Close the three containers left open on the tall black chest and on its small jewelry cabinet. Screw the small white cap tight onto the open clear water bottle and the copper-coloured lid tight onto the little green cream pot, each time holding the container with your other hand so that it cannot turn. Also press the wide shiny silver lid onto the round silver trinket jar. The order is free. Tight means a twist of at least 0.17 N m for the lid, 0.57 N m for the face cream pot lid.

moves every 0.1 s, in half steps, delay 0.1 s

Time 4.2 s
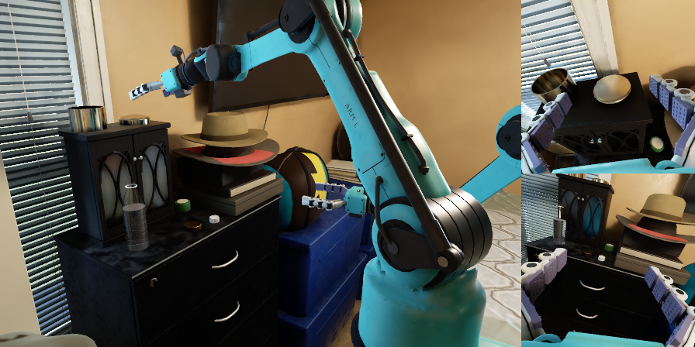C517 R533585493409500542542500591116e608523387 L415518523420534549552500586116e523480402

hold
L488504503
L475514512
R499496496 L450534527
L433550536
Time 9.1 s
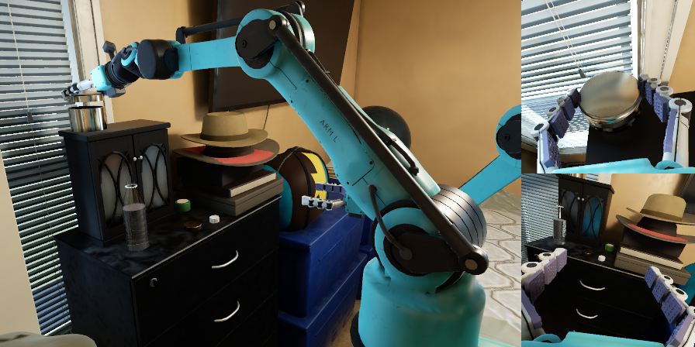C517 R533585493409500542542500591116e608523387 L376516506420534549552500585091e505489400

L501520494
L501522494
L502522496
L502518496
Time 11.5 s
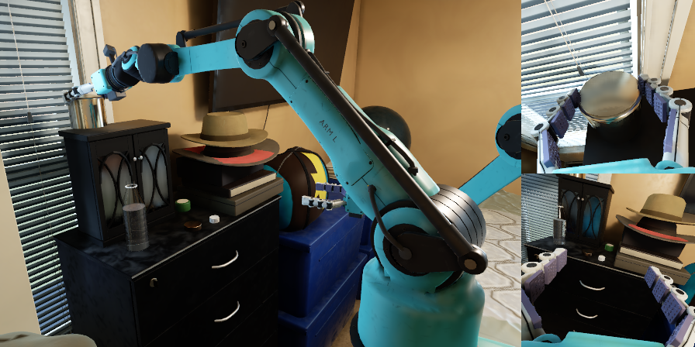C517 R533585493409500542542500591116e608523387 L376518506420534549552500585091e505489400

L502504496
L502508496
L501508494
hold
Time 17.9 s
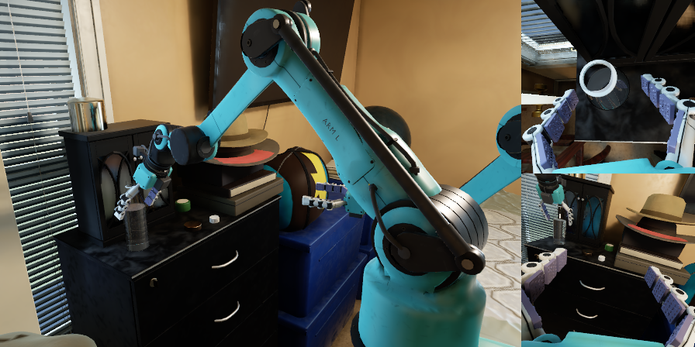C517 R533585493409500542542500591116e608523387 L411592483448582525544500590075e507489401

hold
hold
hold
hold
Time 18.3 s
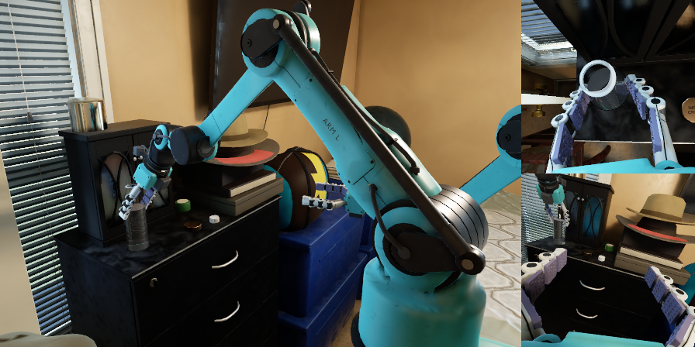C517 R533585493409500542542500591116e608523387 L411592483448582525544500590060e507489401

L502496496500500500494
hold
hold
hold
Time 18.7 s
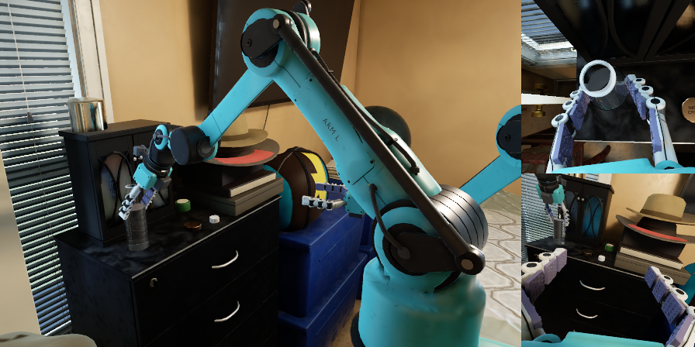C517 R533585493409500542542500591116e608523387 L411592483448582525544500590059e507489401

L502488496
L504480495
L512464497
L525452498502502499500
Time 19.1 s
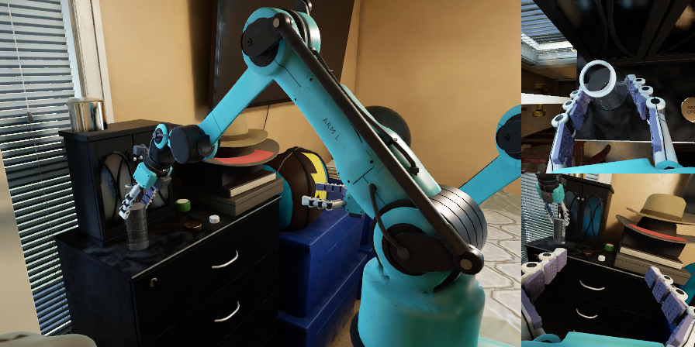C517 R533585493409500542542500591116e608523387 L411590483448582525544500590059e508488401

L549446501502504499500
L574444505500508500500
L600452512501512502500
L619462518501514502500
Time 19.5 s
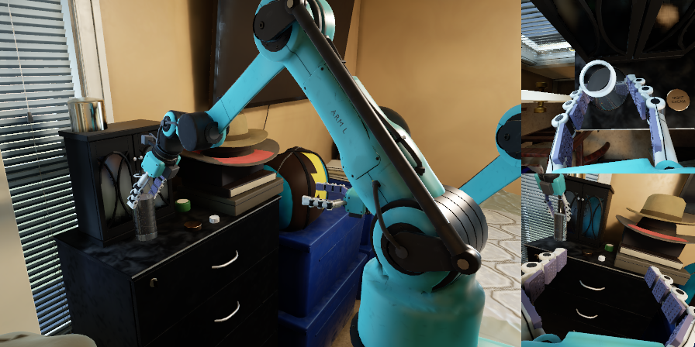C517 R533585493409500542542500591116e608523387 L419583483449582526546500589059e512483398

L631470522500516500500
L637474523500516500500
L639474523500516500500
L640476521500516500500
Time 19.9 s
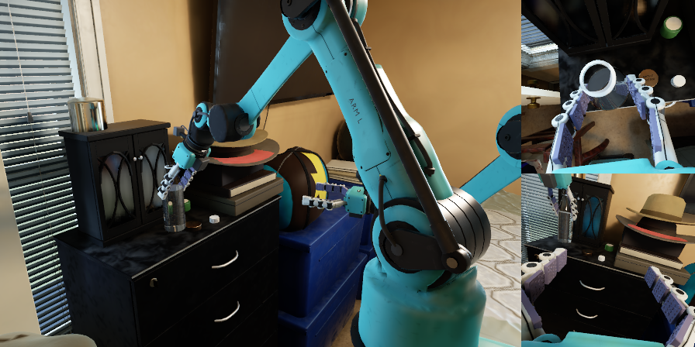C517 R533585493409500542542500591116e608523387 L440579488451582531553500584059e523476395

L640476521502516499500
L639476523502516499500
L639474523502518499500
L639474523500518500500
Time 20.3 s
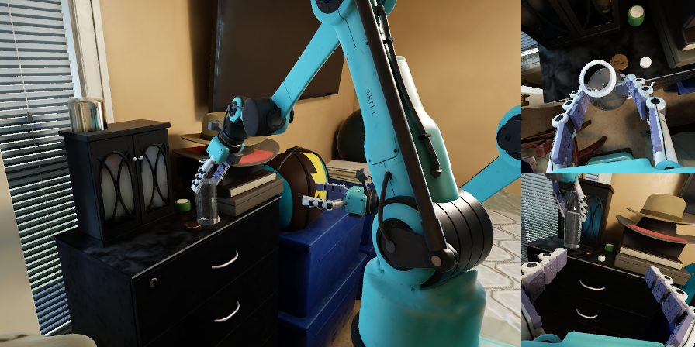C517 R533585493409500542542500591116e608523387 L463576492454582535561500579059e533471391

L639474523500518500500
L639474523500516500500
L641476522502516499500
L640476521502516499500
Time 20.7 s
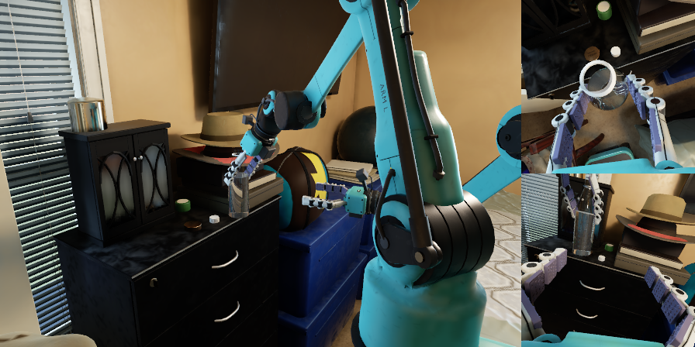C517 R533585493409500542542500591116e608523387 L488572497458582539569501573059e542467387

L637478516502516499500
L633482511499516498500
L627490498499512498500
L619496487500510500500
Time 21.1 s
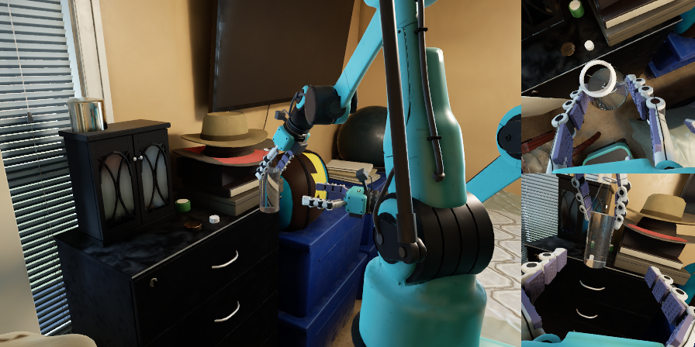C517 R533585493409500542542500591116e608523387 L510570500462582543575500566059e548465384

L607504473
L597506465
L579506463
L563504469
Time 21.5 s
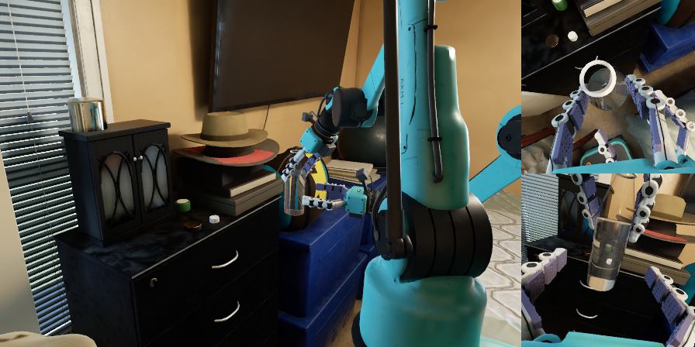C517 R533585493409500542542500591116e608523387 L527572495462582544576500565059e552464380

L542500476
L528496484
hold
L507494493
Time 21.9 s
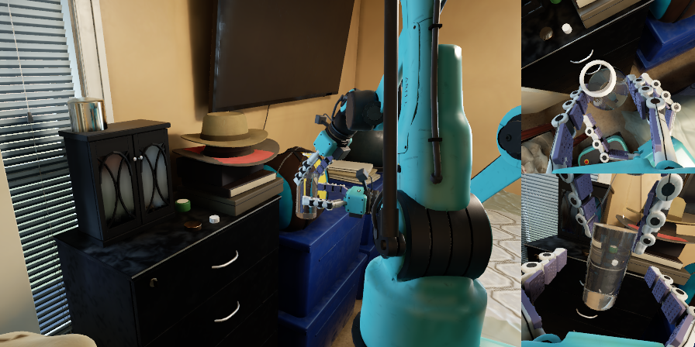C517 R533585493409500542542500591116e608523387 L532572493463582544576500565059e553464379

hold
L502494496
hold
hold
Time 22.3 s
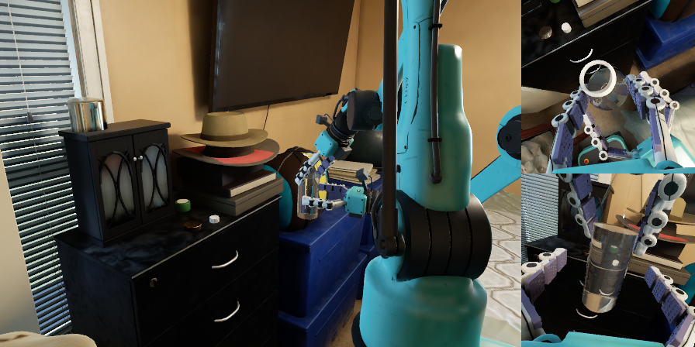C517 R533585493409500542542500591116e608523387 L533572493463582544576500565059e554464379

R499496496500500500460
R499496496500500500460
R499496496500500500460
R501496497500500500460
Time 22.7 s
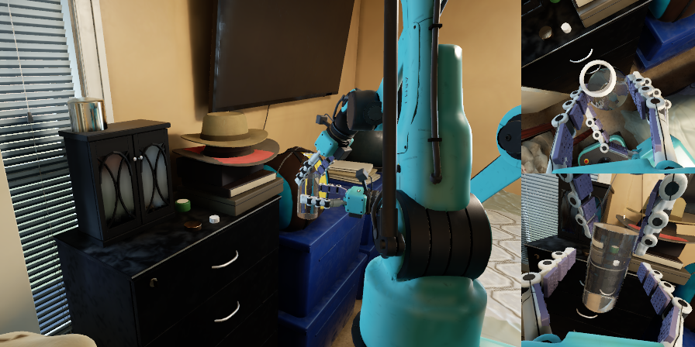C517 R533585493409500542542500591075e608523387 L533572493463582544576500565059e554464379

R502496496500500500480
hold
hold
hold
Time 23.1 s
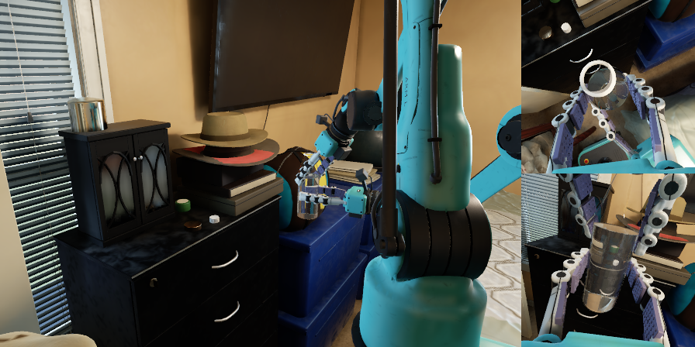C517 R533585493409500542542500591059e608523387 L533572493463582544576500565059e554464379

hold
R501496497500500500495
hold
hold
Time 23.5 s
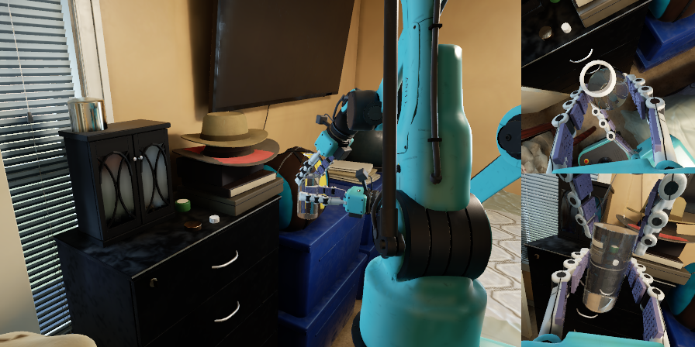C517 R533585493409500542542500591059e608523387 L533572493463582544576500565059e553464379

hold
hold
R501494494
R503496493
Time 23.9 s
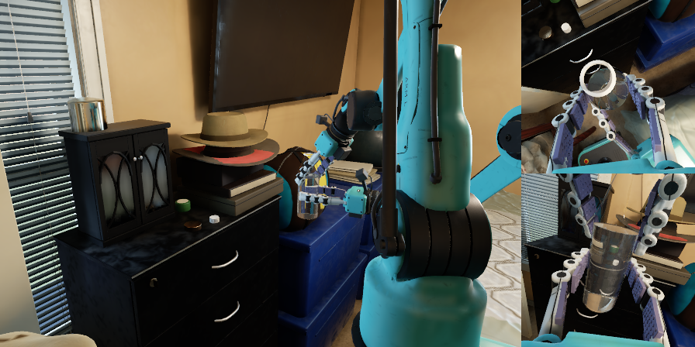C517 R533585493409500542542500591059e608523387 L533572493463582544576500565059e554464379

hold
hold
hold
L501496497500500500521
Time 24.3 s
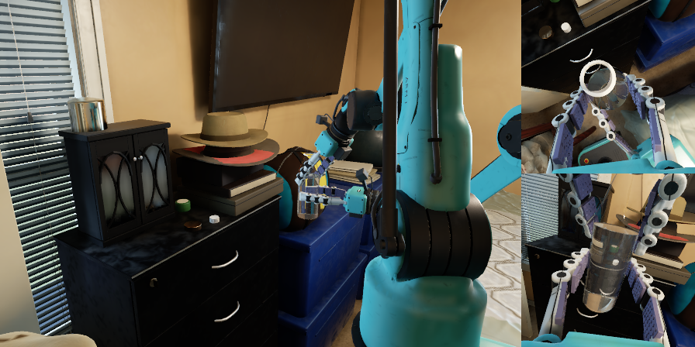C517 R533585493409500542542500591059e608523387 L533572493463582544576500565059e554464379

hold
hold
hold
hold
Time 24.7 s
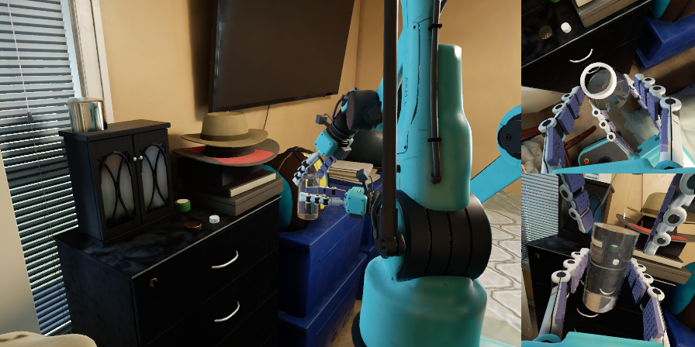C517 R533585493409500542542500591059e608523387 L533572493463582543576500565080e553464379

hold
hold
L504482492502500499492
L507466488
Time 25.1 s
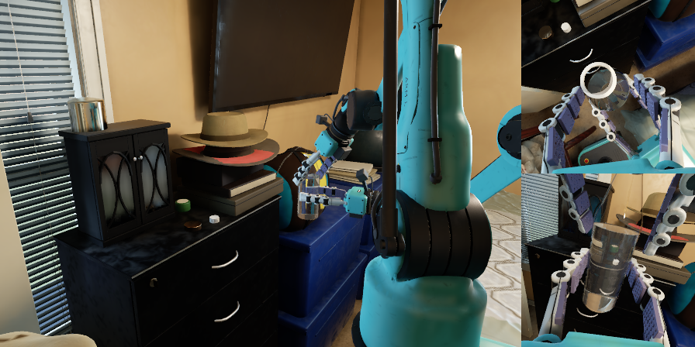C517 R533585493409500542542500591059e608523387 L533572493463582543576500565080e554464379

L514440481502498499500
L516420474502494499500
L517412476502488496500
L515416480503480493500
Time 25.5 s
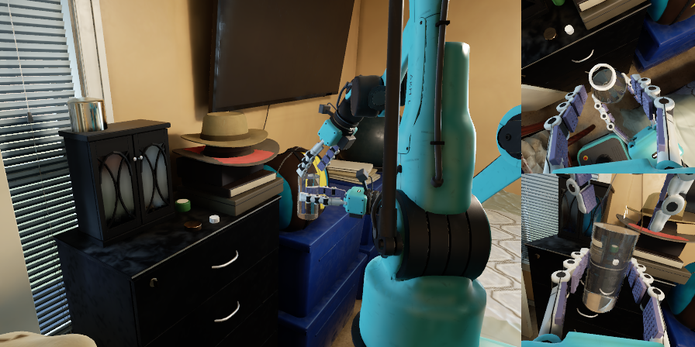C517 R533585493409500542542500591059e608523387 L535562490463582543575499567072e553462369

R501494497 L509430492505470489500
L504444499505460487500
L501454504506456484500
L499458506508454483500
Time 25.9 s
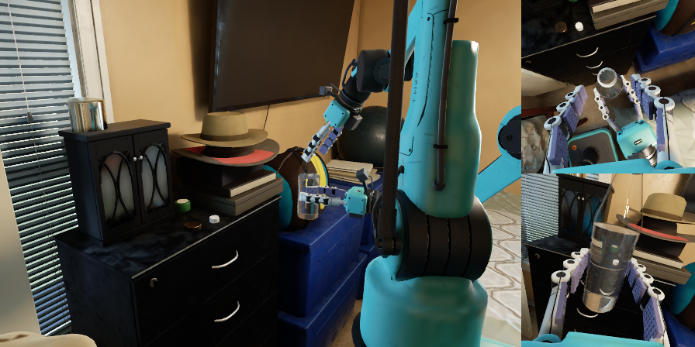C517 R533585493409500542542500591059e608523387 L536552490461584537560492580072e554461367

L499460503508452483500
L499460503508452483500
L498460504506452484500
L496462505506454484500
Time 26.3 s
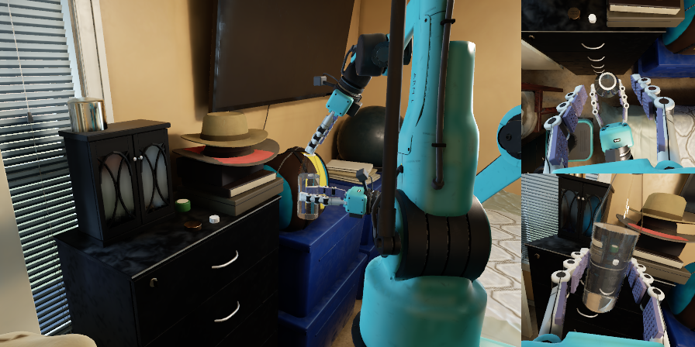C517 R533585493409500542542500591059e608523387 L536546491460587530535484592072e554462369

L490468507506454484500
L484474508508454483500
L473482511508454483500
L466486511508454483500
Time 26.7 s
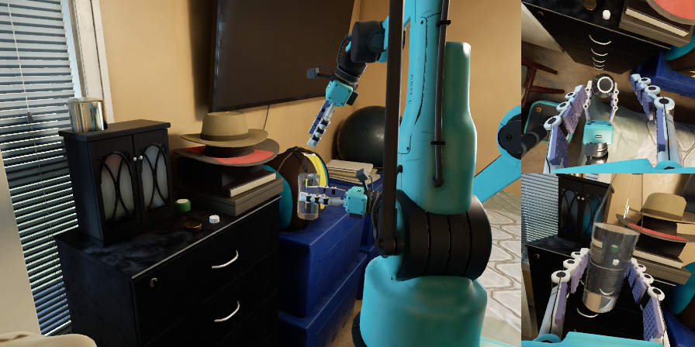C517 R533585493409500542542500591059e608523387 L534542493462590523508479597072e553462373

L460490513508452483500
L459492514508452483500
L457494515506454481500
L457494512505454482500
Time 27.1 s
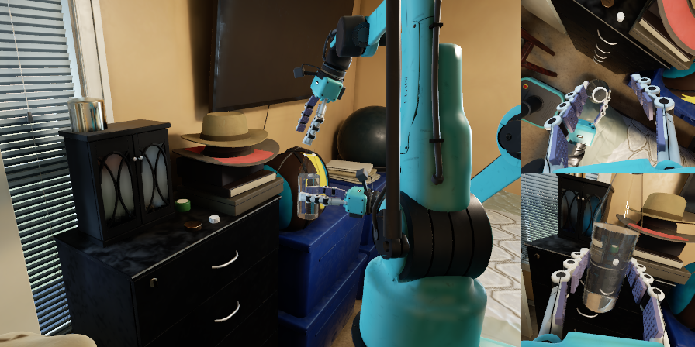C517 R533585493409500542542500591059e608523387 L527541496466593517480476595072e552464379

L457494512506454484500
L454498514506454484500
L449510518508454483500
L438526523508452483500
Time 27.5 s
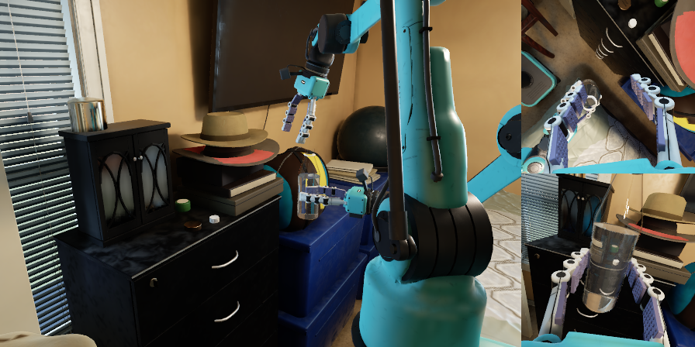C517 R533585493409500542542500591059e608523387 L519542499472595511454476585072e549466385

L424548527508452483500
L413566533508452483500
L406580535508452483500
L401586536506452481500
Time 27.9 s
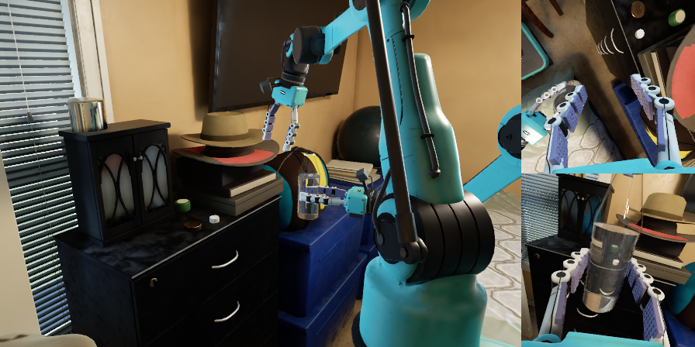C517 R533585493409500542542500591059e608523387 L506552505479597508430479568072e543471396

L399590537506452481500
L399590537508452483500
L399590537508452483500
L399590537508452483500
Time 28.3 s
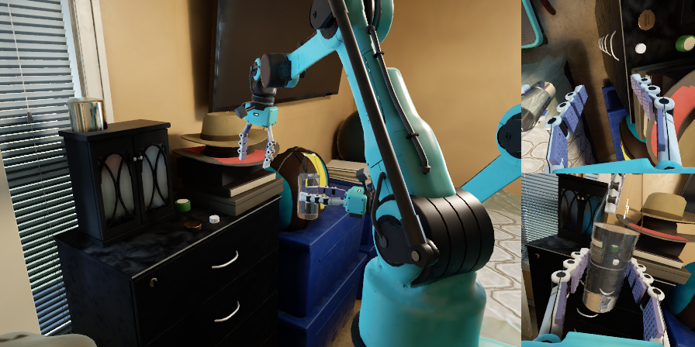C517 R533585493409500542542500591059e608523387 L489567512487599507412486546072e533481408

L398590538508452483500
L398592538508452483500
L401592539508454483500
L406594535507458486500
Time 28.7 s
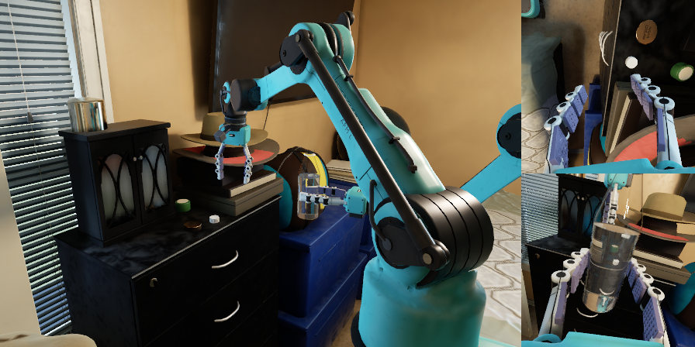C517 R533585493409500542542500591059e608523387 L473583519496600508402494520072e521496419

L418592532507466488500
L434590528504476492500
L454574522504486495500
L473554514
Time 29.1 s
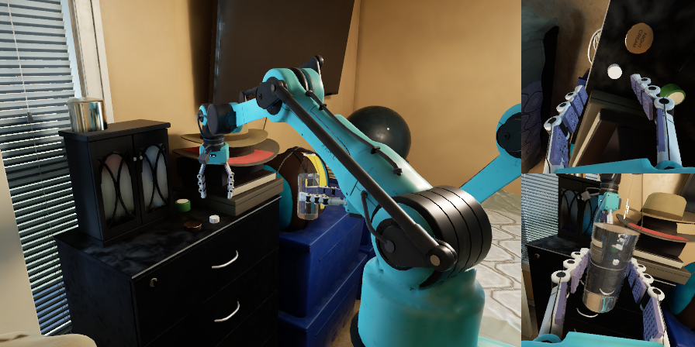C517 R533585493409500542542500591059e608523387 L461598524501600510400500504072e513514426

L486528505
L494510499
hold
hold
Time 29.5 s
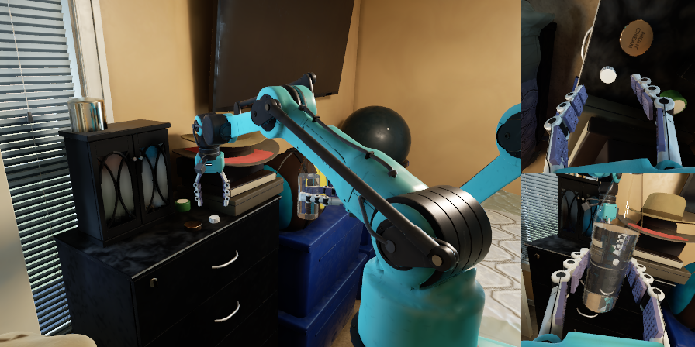C517 R533585493409500542542500591059e608523387 L459603525501599511400500503072e511518427

hold
L501506497500500500480
L502520499
L503540501
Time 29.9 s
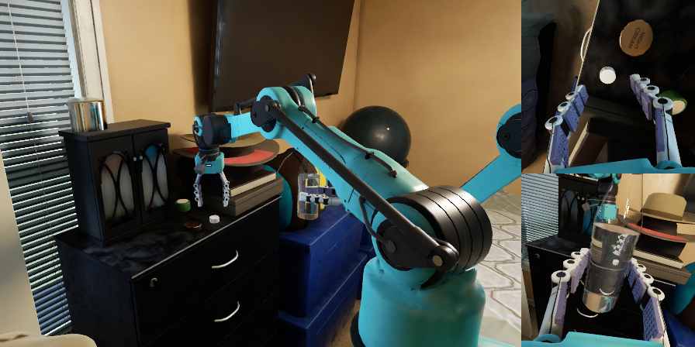C517 R533585493409500542542500591059e608523387 L458604526501599511400500503052e511519427

L502552503
L502554503
L501546502
L502532499
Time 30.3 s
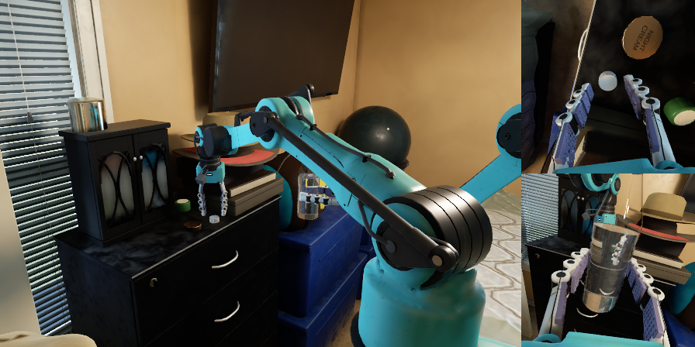C517 R533585493409500542542500591059e608523387 L459613527501599510400500503052e510525429

L502520499
hold
L501502497
hold
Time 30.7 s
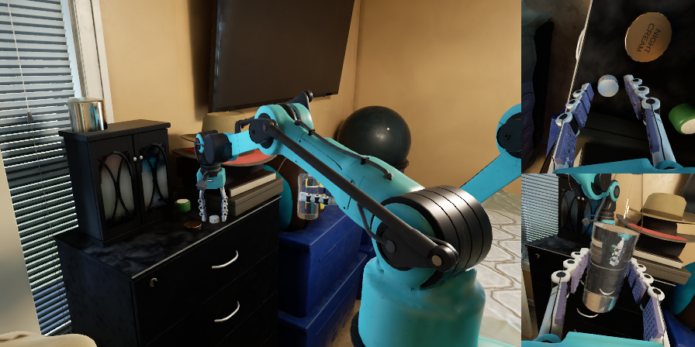C517 R533585493409500542542500591059e608523387 L459616527501599511400500503052e510527429

hold
hold
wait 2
L501494494
hold
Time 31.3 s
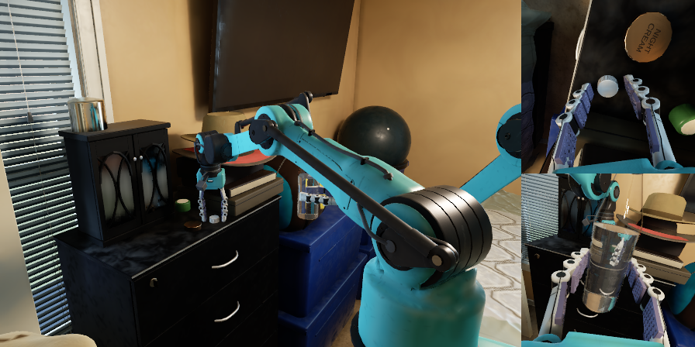C517 R533585493409500542542500591059e608523387 L459616527501599511400500503052e510527429

hold
L502494496500500500466
L502494496
hold
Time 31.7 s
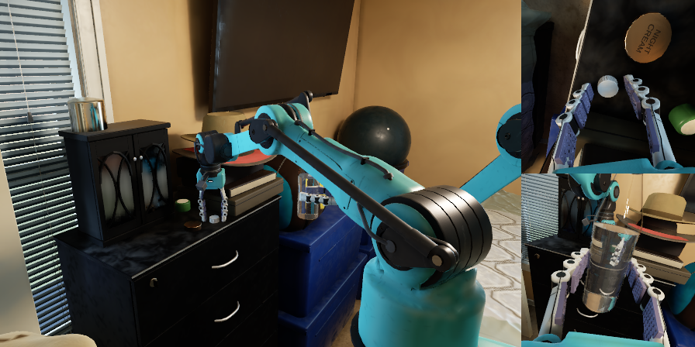C517 R533585493409500542542500591059e608523387 L459616527501599510400500503052e510527429

hold
hold
hold
hold
hold
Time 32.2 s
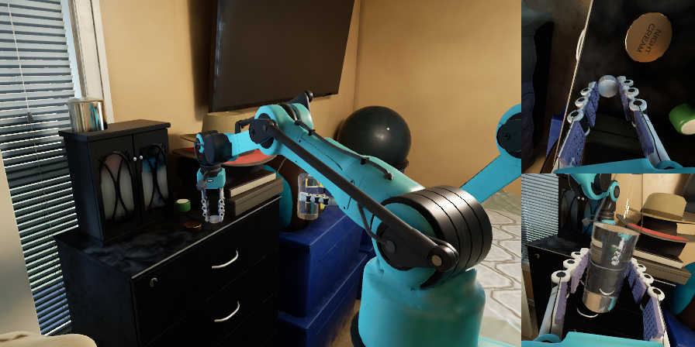C517 R533585493409500542542500591059e608523387 L459616527501599510400500503030e510527429

hold
hold
L501484494
L502468492500498500500
L507442488500494500500
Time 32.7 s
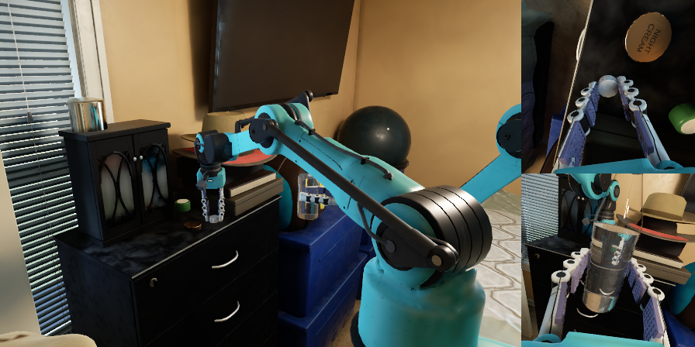C517 R533585493409500542542500591059e608523387 L459615527501599510400500502030e510526429

L513418484500488500500
L529398478500476500500
L544384472500462500500
L561378468500448500500
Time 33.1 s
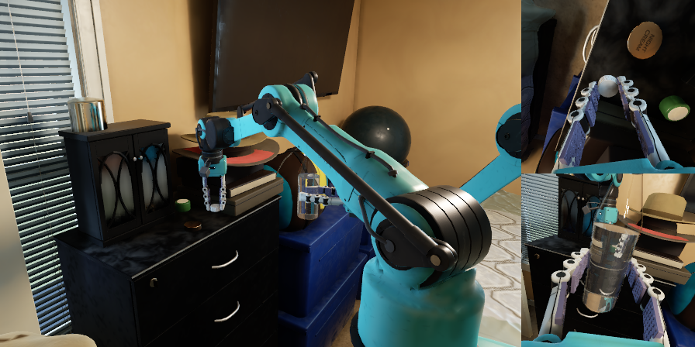C517 R533585493409500542542500591059e608523387 L462601524499599510400500491030e514513426

L573376465500436500500
L581376462500422500500
L582378461500408500500
L586380459500394500500
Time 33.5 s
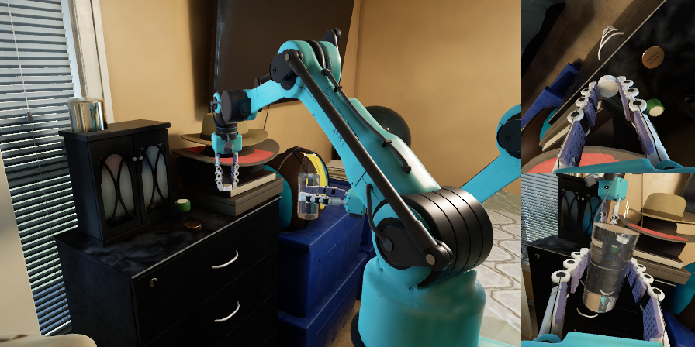C517 R533585493409500542542500591059e608523387 L473584520496599510409500458030e520498420

L587384457500382500500
L590386455500374500500
L593388456500370500500
L595394455500366500500
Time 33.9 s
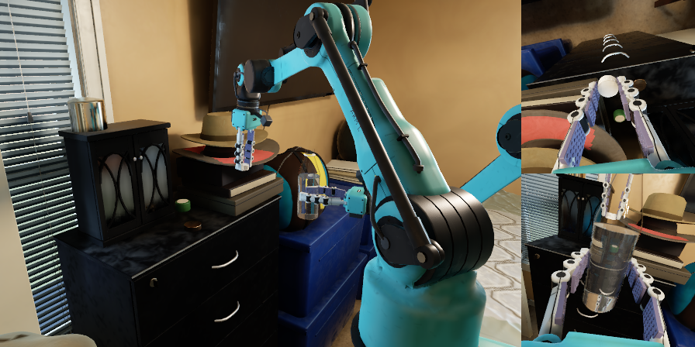C517 R533585493409500542542500591059e608523387 L489563513490599504462500407030e532482410

L597402453500364500500
L602410450502364499500
L604416451502364499500
L606424449500366500500
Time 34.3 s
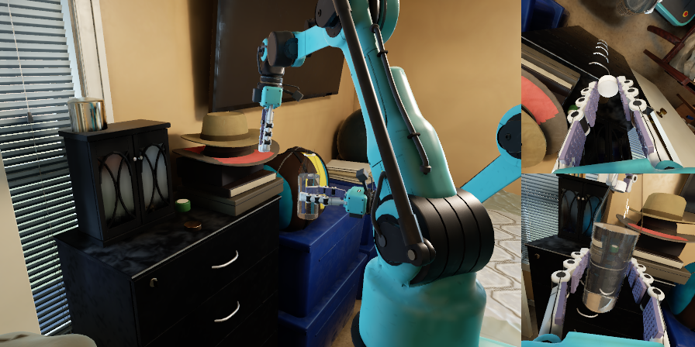C517 R533585493409500542542500591059e608523387 L505548506490599497537501407030e540476403

L604436451499370498500
L598458452499382498500
L589482456499394498500
L579504460500410500500
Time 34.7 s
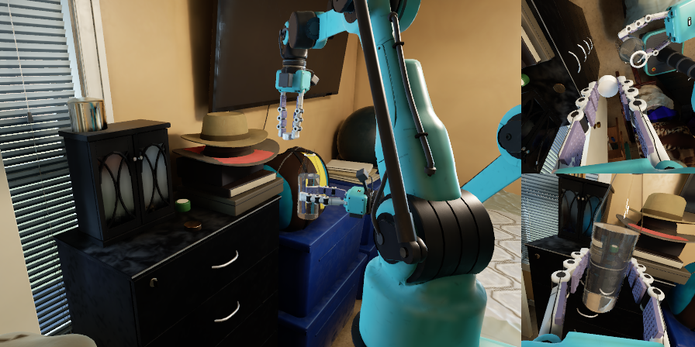C517 R533585493409500542542500591059e608523387 L521540498495599491587500451030e545472398

L568516465500424500500
L553518471500442500500
L539514479501460497500
L521506485502476499500
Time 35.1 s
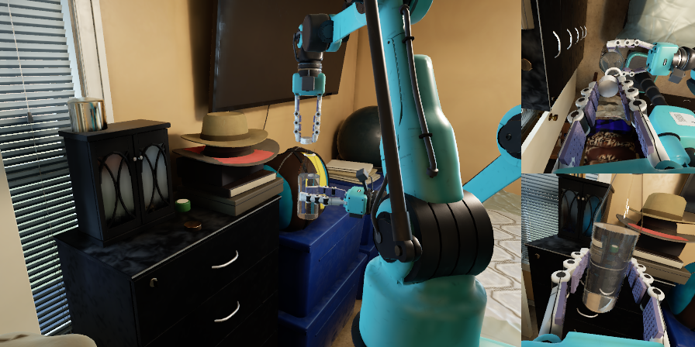C517 R533585493409500542542500591059e608523387 L531544494498599490599501486030e547470394

hold
L504496495500496500500
hold
hold
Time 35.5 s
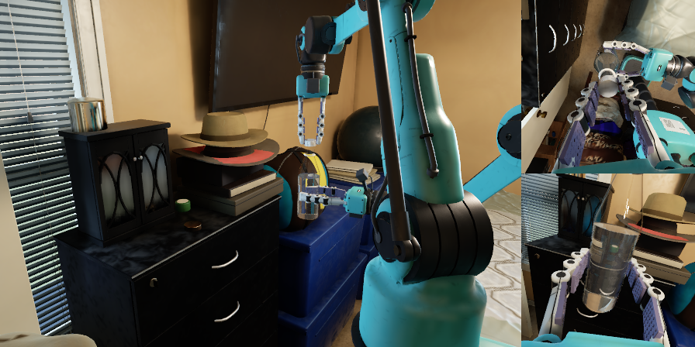C517 R533585493409500542542500591059e608523387 L532544494499599490600500491030e547469393

hold
L499502496
L499508496
L499514496
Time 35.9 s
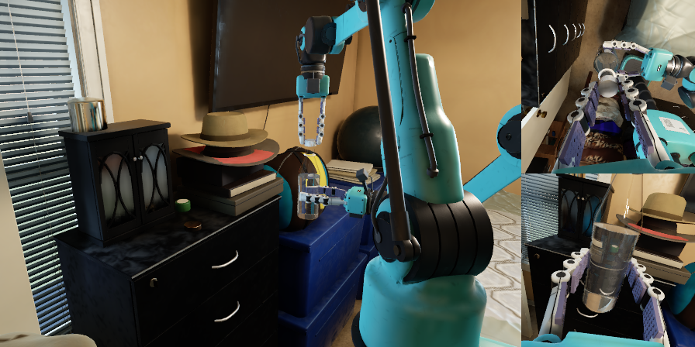C517 R533585493409500542542500591059e608523387 L532545494499599489600500491030e547469394

L499514496
L499512496
L501508494
hold
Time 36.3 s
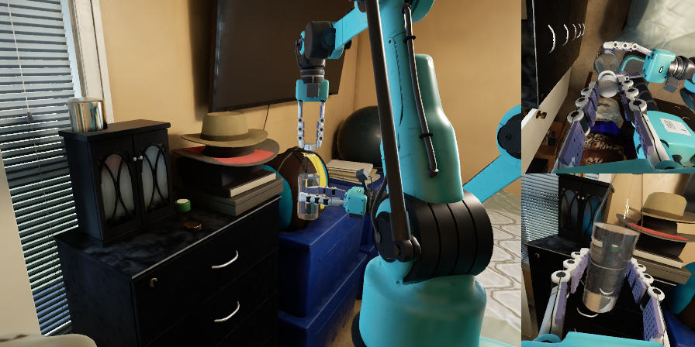C517 R533585493409501542542500591059e608523387 L532547494499599490600500491030e547470394

hold
hold
hold
L501502497
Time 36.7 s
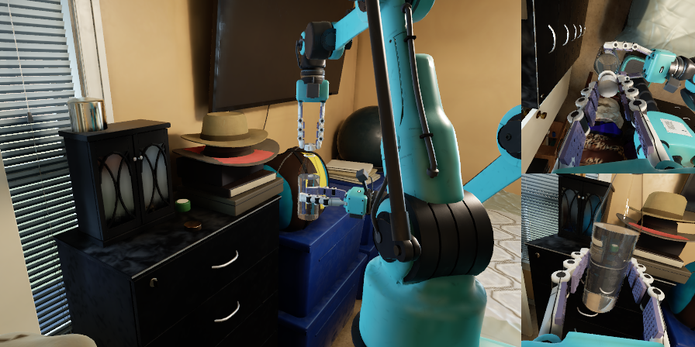C517 R533585493409501542542500591059e608523387 L532547494499599490600501491030e547469394

L502500499499502498500
L502500499499514498500
L501502497500522500500
L499502496500510500500
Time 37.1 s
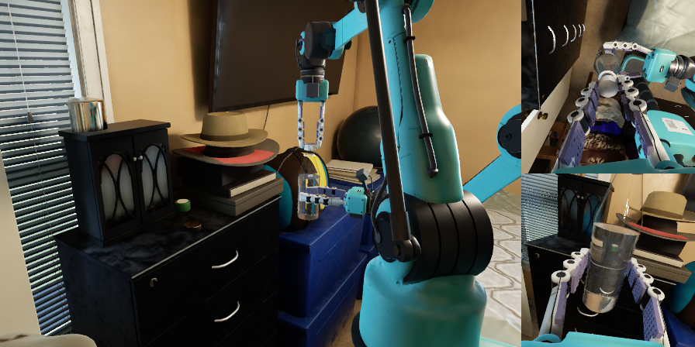C517 R533585493409501542542501591059e608523387 L532547494498599490599500486030e547470394

L499500496500494500500
L498496494500498500500
L498494494500510500500
L500496493500504500500
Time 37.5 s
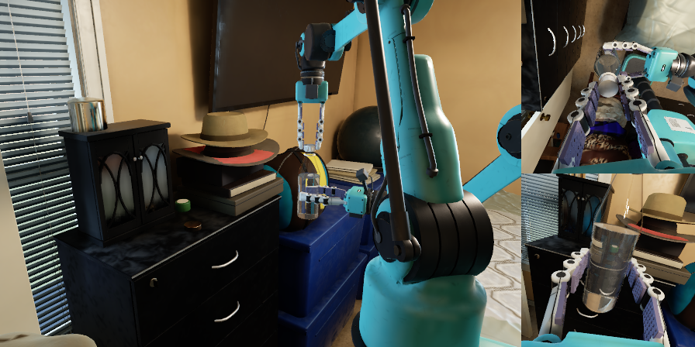C517 R533585493409500542542500591059e608523387 L532548494498599489599500484030e547470394

L500494493500490500500
L500496493500496500500
L500496493500510500500
R501494497501500502500 L501496494500504500500
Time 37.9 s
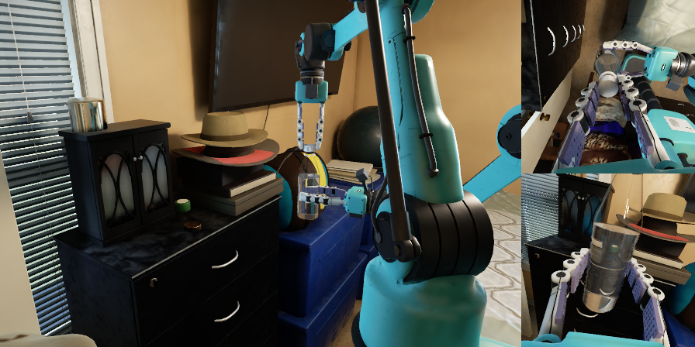C517 R533585493409501542542500591059e608523387 L532548493498599489599500484030e547470394

L503496493501490502500
R502494496 L503496493500496500500
L503496493500510500500
L504496495500504500500
